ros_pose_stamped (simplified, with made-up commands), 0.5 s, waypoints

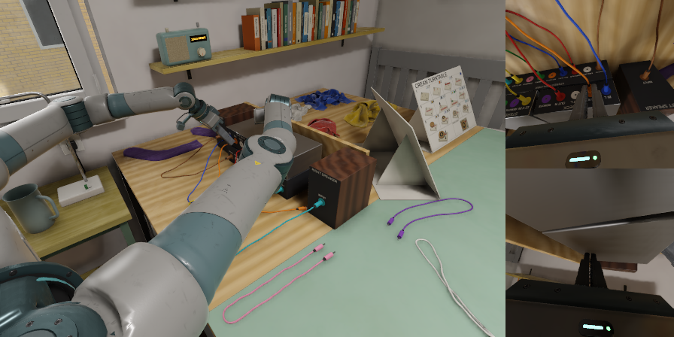R 966 123 175, 65 55 -52, -65 76 -1, 3. L 835 222 129, 53 -20 -82, 35 94 0, 10. Base. Camera 98 -420 595, 69 50 -53, 56 -83 -7
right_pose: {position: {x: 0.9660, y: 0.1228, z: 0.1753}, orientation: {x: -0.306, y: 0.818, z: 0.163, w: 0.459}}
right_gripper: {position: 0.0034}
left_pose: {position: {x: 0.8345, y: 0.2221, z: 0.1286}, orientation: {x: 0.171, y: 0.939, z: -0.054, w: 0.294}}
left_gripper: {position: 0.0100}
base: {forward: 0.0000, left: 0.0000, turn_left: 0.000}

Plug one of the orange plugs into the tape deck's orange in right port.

right_pose: {position: {x: 0.9633, y: 0.1218, z: 0.1536}, orientation: {x: -0.308, y: 0.828, z: 0.160, w: 0.441}}
right_gripper: {position: 0.0066}
left_pose: {position: {x: 0.8514, y: 0.2174, z: 0.1266}, orientation: {x: 0.171, y: 0.939, z: -0.055, w: 0.295}}
left_gripper: {position: 0.0001}
base: {forward: -0.0001, left: 0.0000, turn_left: 0.000}
